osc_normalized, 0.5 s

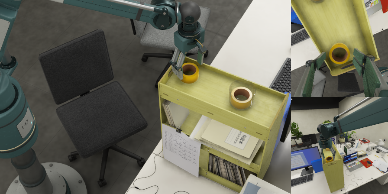R 911 240 65, 0 0 -100, -62 -78 0, 106. Camera 1241 -1063 1583, -24 57 -79, 95 31 -7

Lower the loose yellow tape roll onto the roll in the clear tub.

[0.000, -0.001, -0.035, 0.000, 0.000, 0.000, 0.19]
